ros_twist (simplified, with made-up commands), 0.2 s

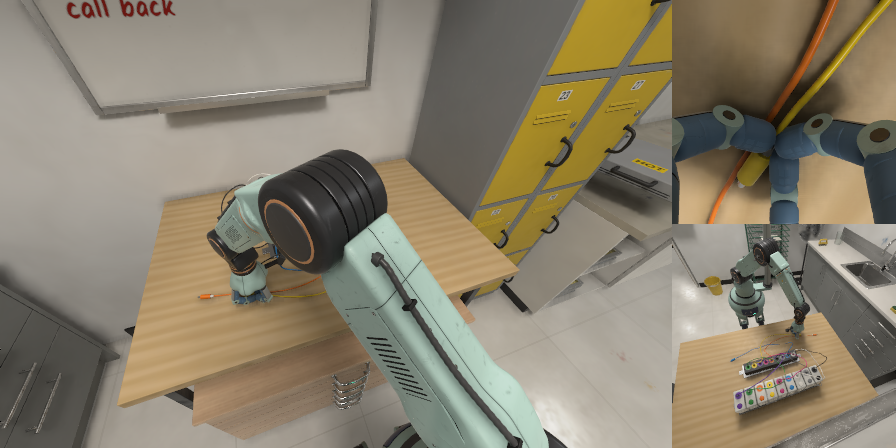R 464 276 0, 0 0 -100, -96 28 0, 2, tips 0 -14 131, 2 1 132, -9 5 130. Base. Camera 49 184 647, 68 -23 -70, -32 -95 0

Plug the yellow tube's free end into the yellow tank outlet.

twist: {linear: {x: 0.000, y: 0.000, z: 0.019}, angular: {x: 0.00, y: 0.00, z: 0.00}}
gripper: {position: 0.000}
thumb: {thumb_x: 0.000, thumb_y: 0.000, thumb_z: 0.000}
index: {index_x: 0.000, index_y: 0.000, index_z: 0.000}
middle: {middle_x: 0.000, middle_y: 0.000, middle_z: 0.000}
cmd_vel: {linear: {x: 0.000, y: 0.000}, angular: {z: 0.00}}
